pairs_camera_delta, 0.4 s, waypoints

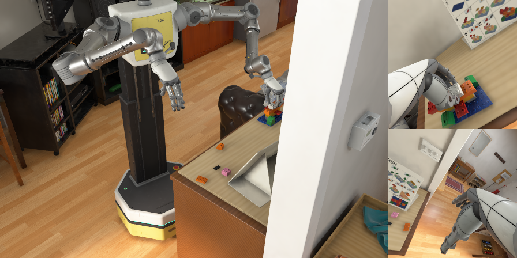R -82 -113 1451, 1 82 57, 53 48 -70, 104, tips 9 -10 133, 25 112 135, 7 113 135, -11 113 131. L 425 -132 2085, 2 83 56, -71 -38 59, 25, tips 15 -28 134, 26 -70 135, 6 -70 135, -11 -47 60. Base. Camera 1187, -2 -82 -57

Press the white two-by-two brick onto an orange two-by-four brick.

R: position x=+0 y=+0 z=+0 | L: position x=+0 y=+10 z=+7 grip=-15 thumb thumb_x=+2 thumb_y=-33 thumb_z=-12 index index_x=-3 index_y=+17 index_z=-6 middle middle_x=-1 middle_y=+16 middle_z=-6 ring ring_x=+0 ring_y=+1 ring_z=+0 | base forward=+0 left=+0 turn_left=+0.0
